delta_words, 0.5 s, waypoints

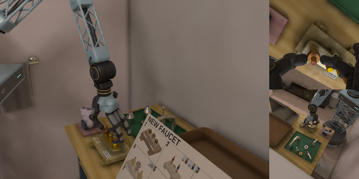R -132 573 972, 0 100 0, 88 0 -48, 28, tips 0 -27 158, 30 102 174, 0 24 160, -30 96 176. Camera 1453, 0 36 93, 100 1 0

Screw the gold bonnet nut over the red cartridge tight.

R left 1 down 1 ccw 41 open 3t500498500i500501500m500501500r500500500
